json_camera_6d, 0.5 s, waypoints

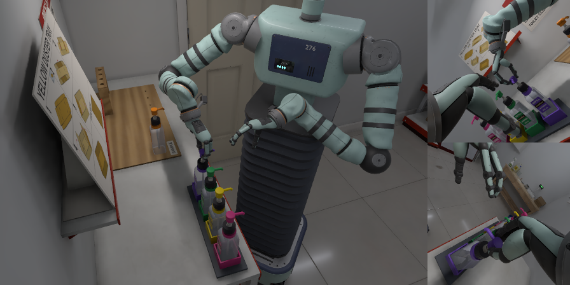R -33 32 991, -4 77 64, 57 54 -62, 15, tips 13 25 104, 17 53 105, 3 52 105. L 96 4 1000, -49 81 33, 74 19 65, 81, tips 13 10 103, 18 -89 104, 4 -90 105. Base. Camera 879, 1 -76 -65
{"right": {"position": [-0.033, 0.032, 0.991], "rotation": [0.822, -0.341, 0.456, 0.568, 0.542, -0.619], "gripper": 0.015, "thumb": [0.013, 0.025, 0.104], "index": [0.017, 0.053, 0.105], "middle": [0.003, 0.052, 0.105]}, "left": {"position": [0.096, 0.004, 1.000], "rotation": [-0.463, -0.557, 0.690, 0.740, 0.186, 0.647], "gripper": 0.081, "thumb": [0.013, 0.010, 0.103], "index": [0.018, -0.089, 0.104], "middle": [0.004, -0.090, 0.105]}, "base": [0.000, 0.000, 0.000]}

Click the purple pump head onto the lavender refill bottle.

{"right": {"position": [-0.033, 0.032, 0.991], "rotation": [0.872, -0.290, 0.395, 0.489, 0.574, -0.657], "gripper": 0.000, "thumb": [0.014, 0.041, 0.099], "index": [0.017, 0.042, 0.101], "middle": [0.004, 0.046, 0.103]}, "left": {"position": [0.096, 0.004, 1.000], "rotation": [-0.463, -0.557, 0.690, 0.740, 0.186, 0.646], "gripper": 0.081, "thumb": [0.013, 0.010, 0.103], "index": [0.017, -0.088, 0.105], "middle": [0.004, -0.089, 0.105]}, "base": [0.000, 0.000, 0.000]}
